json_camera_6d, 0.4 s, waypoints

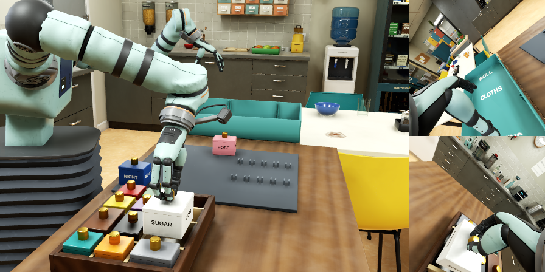R -59 99 728, 1 96 26, -41 24 -88, 10, tips 11 28 105, 17 51 106, 2 51 105. L 13 -249 1535, -2 96 29, -99 2 -12, 81, tips 13 10 103, 18 -89 104, 3 -90 105. Base. Camera 438, 1 -96 -28
{"right": {"position": [-0.059, 0.099, 0.728], "rotation": [0.910, 0.100, -0.401, -0.413, 0.243, -0.878], "gripper": 0.010, "thumb": [0.011, 0.028, 0.105], "index": [0.017, 0.051, 0.106], "middle": [0.002, 0.051, 0.105]}, "left": {"position": [0.013, -0.249, 1.535], "rotation": [0.125, 0.285, -0.950, -0.992, 0.020, -0.124], "gripper": 0.081, "thumb": [0.013, 0.010, 0.103], "index": [0.018, -0.089, 0.104], "middle": [0.003, -0.090, 0.105]}, "base": [0.000, 0.000, 0.000]}

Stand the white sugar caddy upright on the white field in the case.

{"right": {"position": [-0.060, 0.109, 0.730], "rotation": [0.910, 0.093, -0.404, -0.414, 0.251, -0.875], "gripper": 0.000, "thumb": [0.012, 0.040, 0.101], "index": [0.017, 0.045, 0.104], "middle": [0.003, 0.045, 0.103]}, "left": {"position": [0.013, -0.249, 1.534], "rotation": [0.125, 0.285, -0.950, -0.992, 0.019, -0.124], "gripper": 0.081, "thumb": [0.013, 0.010, 0.103], "index": [0.018, -0.089, 0.104], "middle": [0.003, -0.090, 0.105]}, "base": [0.000, 0.000, 0.000]}
